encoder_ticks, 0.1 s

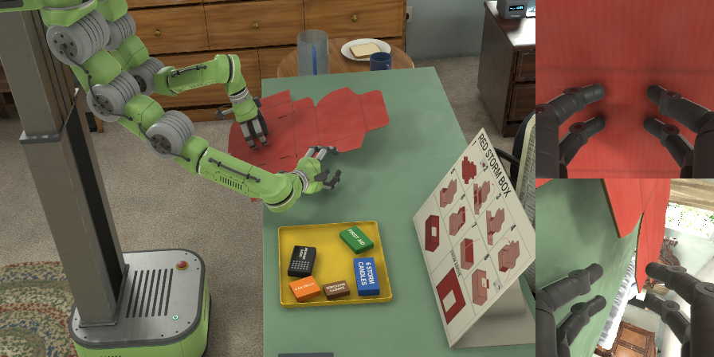R joints 24 22 25 28 106 -90 -91, 676 -205 63, 57 78 -24, -7 34 94, 40, tips 18 -28 147, 18 28 147, -18 28 147, -18 -28 147. L joints -29 -7 29 90 32 -120 -22, 480 15 16, 29 0 -96, 1 100 0, 40, tips 19 28 147, 18 -27 146, -18 -28 146, -18 28 146. Torso joints 738. Base. Camera 572 -1769 1172, -4 81 -59, 100 -1 -8
2324,2301,2329,2364,3248,1030,1013,40,18,-28,147,18,28,147,-18,28,147,-18,-28,147,1715,1969,2380,3071,2417,686,1793,40,19,28,147,18,-27,146,-18,-28,146,-18,28,146,738,0,0,2048

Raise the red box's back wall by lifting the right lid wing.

2307,2303,2327,2365,3243,1050,1010,40,18,-28,147,18,29,147,-18,28,147,-18,-28,147,1718,1970,2375,3068,2416,693,1787,41,18,28,147,18,-28,147,-18,-28,147,-18,28,147,737,0,0,2048
